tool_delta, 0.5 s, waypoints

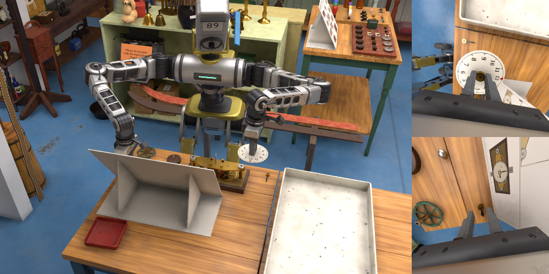R -304 1002 1167, 0 100 0, -25 0 -97, 28. L 167 874 1106, 0 100 0, -33 0 -94, 20. Base. Camera 1049, 0 59 80, 100 0 0

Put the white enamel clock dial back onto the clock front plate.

R500500500 L369505506500500500480
